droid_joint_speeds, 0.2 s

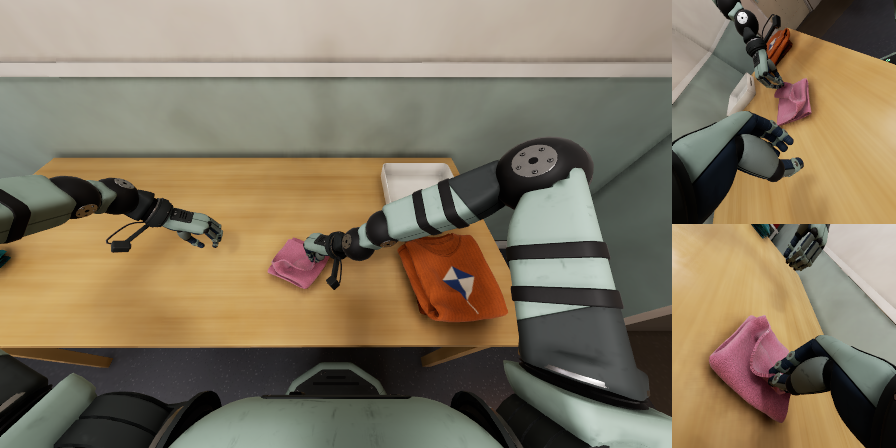R joints 116 11 44 115 9 20 -53, 438 62 63, 8 12 -99, 55 83 14, 0, tips 12 33 105, 19 41 105, 1 41 106, -11 39 102. L joints 150 49 0 100 9 -50 -112, 442 331 132, 0 1 -100, -18 98 0, 20, tips 12 -23 104, 18 -56 105, 4 -55 105, -11 -56 102. Torso joints 691. Base. Head 0 52. Camera 129 2 617, 61 0 -79, 0 -100 0

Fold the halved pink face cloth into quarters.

[0.06, -0.07, 0.05, -0.05, 0.11, -0.03, 0.16, 1.00, 0.000, 0.000, 0.000, 0.000, 0.000, 0.000, 0.000, 0.000, 0.000, 0.000, 0.000, 0.000, 0.00, 0.00, 0.00, 0.00, 0.00, 0.00, 0.00, 0.77, 0.000, 0.000, 0.000, 0.000, 0.000, 0.000, 0.000, 0.000, 0.000, 0.000, 0.000, 0.000, 0.000, 0.000, 0.000, 0.00, 0.00, 0.00]
